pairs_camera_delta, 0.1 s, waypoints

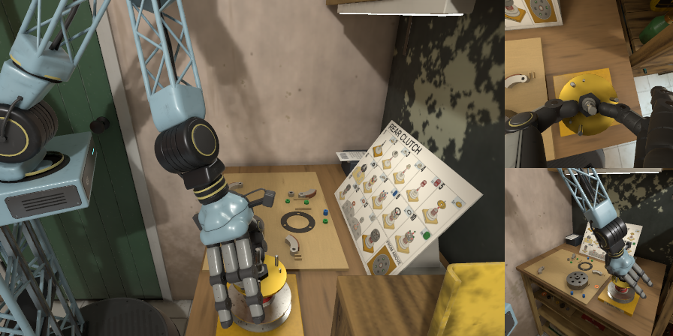R 10 200 593, 44 86 28, -24 41 -88, 30, tips 0 -28 157, 30 111 168, 0 26 159, -30 111 168. Camera 570, -4 -89 -46

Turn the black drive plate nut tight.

position x=+1 y=+2 z=+0 rotation rx=+0.2 ry=+4.0 rz=+2.1 grip=-16 thumb thumb_x=+0 thumb_y=+17 thumb_z=-7 index index_x=+0 index_y=-7 index_z=+4 middle middle_x=+0 middle_y=-25 middle_z=-13 ring ring_x=+0 ring_y=-6 ring_z=+4
